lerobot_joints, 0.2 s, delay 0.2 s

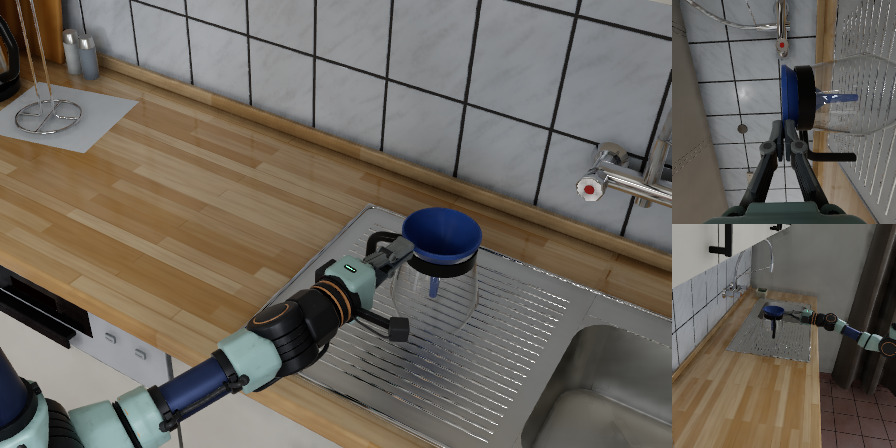R joints 25 2 99 58 -18 -146, 547 -190 163, 99 -17 0, 0 1 -100, 1. Torso joints 291. Base. Camera -257 -562 886, 68 40 -61, 53 -85 3
{"j1.pos": 25.4, "j2.pos": 1.5, "j3.pos": 98.7, "j4.pos": 58.1, "j5.pos": -18.4, "j6.pos": -146.3, "grip.pos": 1, "t1.pos": 290.6, "forward.pos": 0.0, "left.pos": 0.0, "turn_left.pos": 0.0}

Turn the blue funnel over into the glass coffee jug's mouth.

{"j1.pos": 25.2, "j2.pos": 1.4, "j3.pos": 98.8, "j4.pos": 56.9, "j5.pos": -18.5, "j6.pos": -145.4, "grip.pos": 16, "t1.pos": 290.5, "forward.pos": 0.0, "left.pos": 0.0, "turn_left.pos": 0.0}
